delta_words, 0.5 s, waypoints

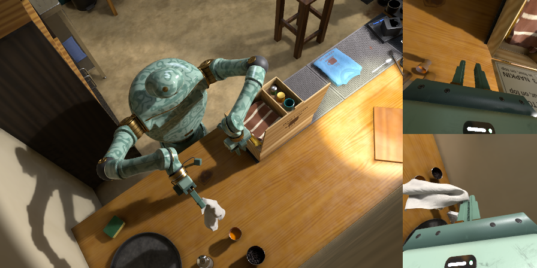R -176 1184 300, 53 51 -67, 30 -86 -41, 2. L -29 1401 593, 11 98 -14, 79 0 61, 22. Base. Camera 1650, -13 89 44, 99 15 0

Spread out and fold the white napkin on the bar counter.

R left 3 down 38 away 39 tipaway 7 tipleft 6 close 2 L right 0 B500500500
